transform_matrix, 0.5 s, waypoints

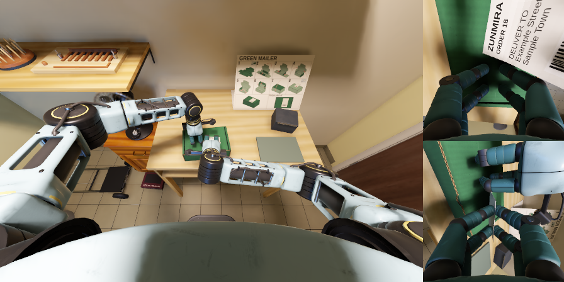R 433 0 1009, 76 -1 -65, 65 -2 76, 0, tips 19 -4 130, 19 7 131, -19 4 131, -19 -7 130. L 494 73 948, 1 0 -100, -99 -15 -1, 14, tips 18 16 131, 19 -14 131, -19 -15 130, -19 16 131. Base. Head 0 58. Camera 121 0 1524, 53 0 -85, 0 -100 0
right matrix: 0.023 0.646 0.763 0.433 1.000 -0.018 -0.015 0.000 0.004 0.763 -0.646 1.009; gripper: 0.000; thumb: 0.019 -0.004 0.130; index: 0.019 0.007 0.131; middle: -0.019 0.004 0.131; ring: -0.019 -0.007 0.130
left matrix: 0.147 -0.989 0.006 0.494 -0.989 -0.147 -0.003 0.073 0.004 -0.006 -1.000 0.948; gripper: 0.014; thumb: 0.018 0.016 0.131; index: 0.019 -0.014 0.131; middle: -0.019 -0.015 0.130; ring: -0.019 0.016 0.131
base: 0.000 0.000 0.000
head: 0.001 1.011

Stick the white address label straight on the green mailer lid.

right matrix: -0.037 0.475 0.879 0.440 0.999 0.015 0.034 0.000 0.003 0.880 -0.476 1.023; thumb: 0.019 0.007 0.125; index: 0.019 -0.012 0.120; middle: -0.019 -0.015 0.120; ring: -0.019 0.009 0.122
left matrix: 0.147 -0.989 0.003 0.495 -0.989 -0.147 -0.001 0.073 0.001 -0.003 -1.000 0.945; gripper: 0.016; thumb: 0.018 0.015 0.130; index: 0.019 -0.017 0.132; middle: -0.019 -0.016 0.132; ring: -0.019 0.016 0.132
